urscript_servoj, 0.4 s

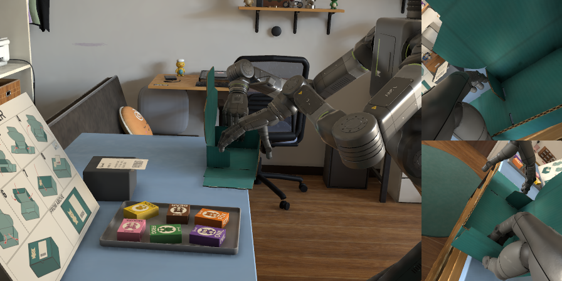R joints 42 26 -33 90 73 -86 -47, 465 -110 900, 0 3 -100, 10 99 3, 4, tips 13 35 124, 23 54 124, 6 55 124, -11 43 56, -22 42 51. L joints 52 37 -69 121 17 -87 72, 455 103 917, 16 0 -99, -99 -1 -16, 96, tips 15 20 119, 21 -118 118, 4 -113 122, -12 -114 118, -28 -111 98. Torso joints 325. Base. Camera 517 1486 1341, 2 -96 -27, -100 -3 3
servoj([0.7415, 0.4533, -0.5846, 1.5723, 1.2733, -1.5087, -0.8135]) # right
rq_move(243) # right
set_thumb([0.013, 0.035, 0.124]) # right
set_index([0.023, 0.054, 0.124]) # right
set_middle([0.006, 0.055, 0.124]) # right
set_ring([-0.011, 0.043, 0.056]) # right
set_little([-0.022, 0.042, 0.051]) # right
servoj([0.9080, 0.6492, -1.1973, 2.1114, 0.3010, -1.5265, 1.2648]) # left
rq_move(0) # left
set_thumb([0.015, 0.020, 0.119]) # left
set_index([0.021, -0.118, 0.118]) # left
set_middle([0.004, -0.113, 0.122]) # left
set_ring([-0.012, -0.114, 0.118]) # left
set_little([-0.028, -0.111, 0.098]) # left
set_torso([0.325])
set_base([0.000, 0.000, 0.0000])

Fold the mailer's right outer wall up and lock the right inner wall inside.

servoj([0.7369, 0.4547, -0.5805, 1.5702, 1.2767, -1.5056, -0.8159]) # right
rq_move(255) # right
set_thumb([0.015, 0.054, 0.118]) # right
set_index([0.021, 0.046, 0.121]) # right
set_middle([0.006, 0.050, 0.121]) # right
set_ring([-0.010, 0.043, 0.057]) # right
servoj([0.8842, 0.6544, -1.2224, 2.1126, 0.2044, -1.4948, 1.2874]) # left
set_thumb([0.015, 0.009, 0.124]) # left
set_index([0.021, -0.104, 0.125]) # left
set_middle([0.004, -0.106, 0.125]) # left
set_ring([-0.012, -0.104, 0.122]) # left
set_little([-0.028, -0.102, 0.104]) # left
set_base([0.000, 0.000, -0.0002])
